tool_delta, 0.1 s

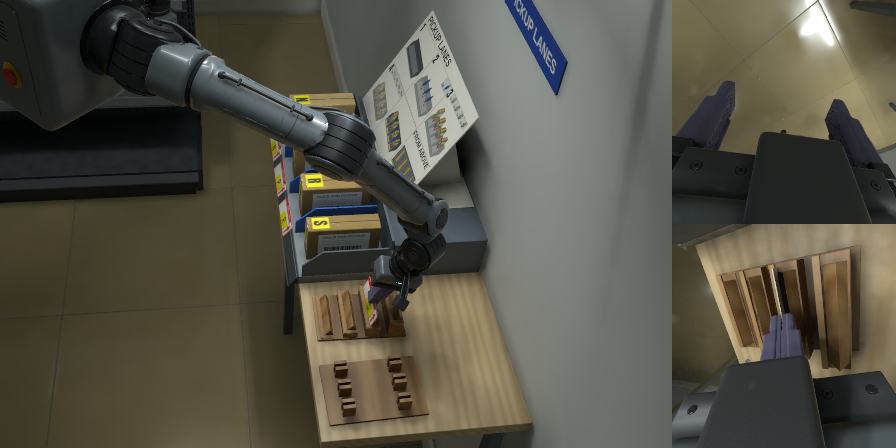R 171 1324 1108, -36 92 17, 93 34 11, 0. L -381 1243 1850, 0 100 0, 78 0 -62, 94. Base. Camera 1397, 5 71 70, 100 -7 0

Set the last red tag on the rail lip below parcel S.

R503499485 L500500500 B500500500
